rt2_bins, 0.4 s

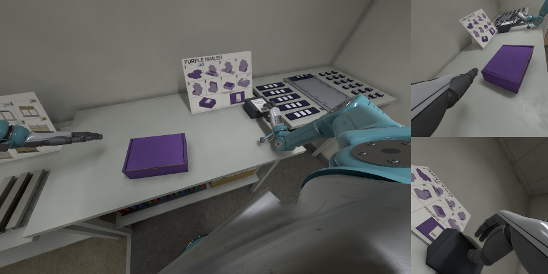R 463 -642 78, 82 -42 -39, 34 -18 92, 30, tips 15 24 125, 21 69 125, 4 69 126. L 600 196 140, -35 -6 -94, -58 79 16, 28, tips 55 -104 74, 26 -140 101, 4 -153 102. Base. Head -33 50. Camera 140 -42 559, 54 -35 -77, -54 -84 0

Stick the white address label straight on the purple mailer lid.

0 128 128 128 128 128 128 182 128 130 128 128 128 128 128 127 128 128 128 128 128 128 128 179 128 128 128 129 128 128 128 128 128 128 128 128 128 128
